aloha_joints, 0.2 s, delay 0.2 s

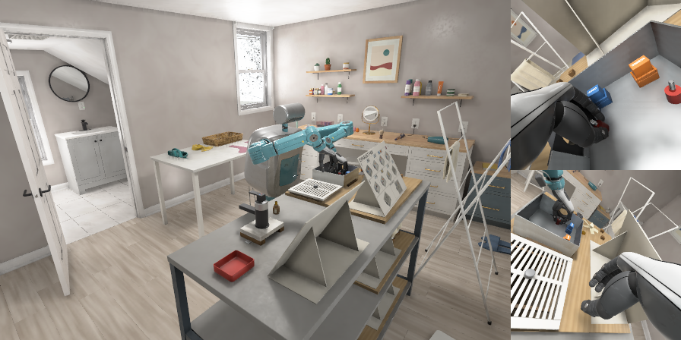R joints 118 51 -82 89 115 -76 -25, 550 -210 193, 0 0 -100, 40 92 0, 27, tips 15 26 125, 21 68 126, 5 68 126. L joints 117 42 -104 141 58 -95 117, 442 156 45, 3 -3 -100, -96 -29 -2, 11, tips 14 -31 124, 21 -57 125, 4 -57 125. Torso joints 198. Base. Camera 1250 -1461 665, -66 68 -32, 73 69 -4
[2.046, 0.732, -1.807, 2.465, 1.010, -1.652, 2.043, 0.11, 0.014, -0.031, 0.124, 0.021, -0.057, 0.125, 0.004, -0.057, 0.125, 2.056, 0.897, -1.432, 1.559, 2.012, -1.323, -0.442, 0.28, 0.015, 0.026, 0.125, 0.021, 0.068, 0.126, 0.005, 0.068, 0.126, 0.198, 0.000, 0.000, 0.000]

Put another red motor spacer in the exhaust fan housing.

[2.059, 0.735, -1.791, 2.465, 1.035, -1.657, 2.034, 0.17, 0.014, -0.029, 0.124, 0.021, -0.059, 0.125, 0.004, -0.061, 0.125, 2.056, 0.898, -1.432, 1.559, 2.012, -1.323, -0.442, 0.28, 0.015, 0.026, 0.125, 0.021, 0.067, 0.126, 0.005, 0.069, 0.126, 0.198, 0.000, 0.000, 0.000]
